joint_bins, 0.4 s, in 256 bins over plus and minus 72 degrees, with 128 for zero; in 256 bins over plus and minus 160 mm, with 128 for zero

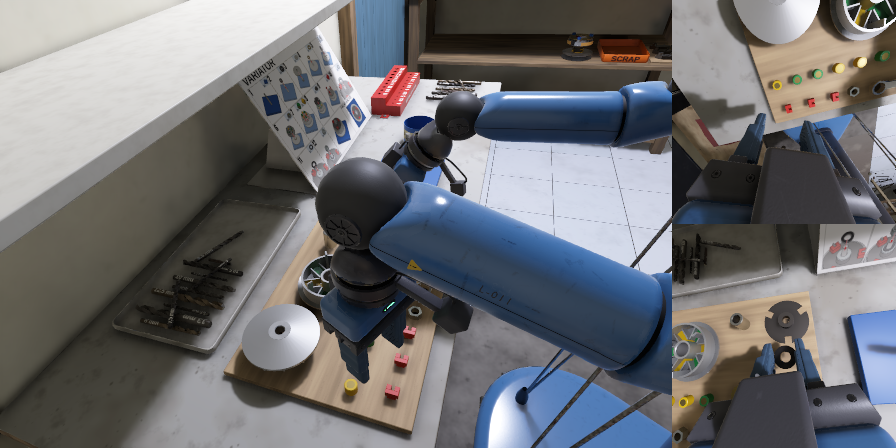R joints -5 -11 100 -2 -52 3, 499 -182 74, 61 3 -79, 5 -100 0, 30. L joints -5 -5 111 3 -106 -19, 400 174 118, -1 -5 -100, -43 -90 5, 50. Torso joints 710. Base. Camera 308 447 544, 32 -71 -62, -93 -34 -9

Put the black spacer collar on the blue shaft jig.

158 127 142 149 112 94 67 137 148 98 133 136 64 137 128 128 128 128
